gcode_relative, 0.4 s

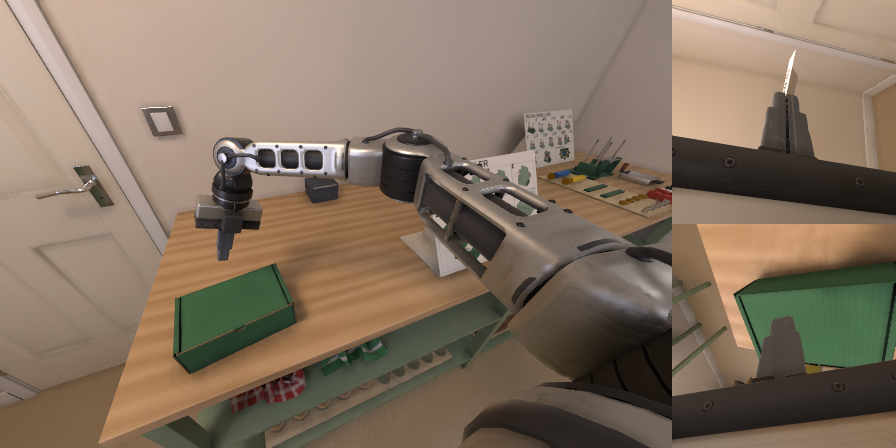R 536 0 160, -1 37 -93, 2 -93 -37, 0. L 477 563 158, 85 52 -7, -6 -4 -100, 0. Base. Head -29 35. Camera 117 -42 484, 71 -39 -58, -48 -88 0

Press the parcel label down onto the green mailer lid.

T1 G91 G1 X0.1 Y-1.0 Z0.0
T2 G91 G1 X1.6 Y-0.8 Z-0.1 A0.0 B0.0 C0.0 S0.0
M100 (base) -0.8 0.0 1.6
